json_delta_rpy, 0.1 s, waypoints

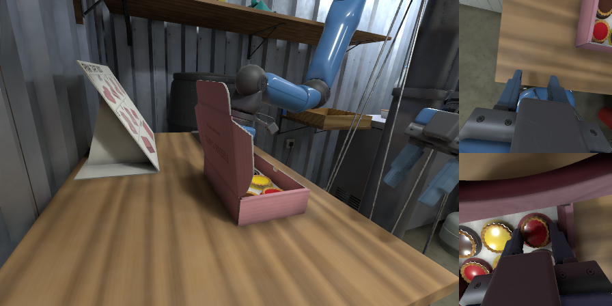R 567 -132 849, 21 -3 -98, -17 -99 -1, 46. L 422 190 925, 40 -16 -90, -21 -98 8, 45. Base. Camera 834 295 1068, -51 -80 -32, -85 52 7

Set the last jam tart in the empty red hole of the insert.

{"right": {"position": {"x": 1.1, "y": 0.3, "z": -0.5}, "rotation": {"roll": -0.4, "pitch": 0.4, "yaw": 0.3}, "grip": 0.59}, "left": {"position": {"x": -0.3, "y": -1.0, "z": 0.5}, "rotation": {"roll": 0.0, "pitch": -0.5, "yaw": 0.2}}, "base": {"forward": -0.1, "left": -0.7, "turn_left": 0.0}}
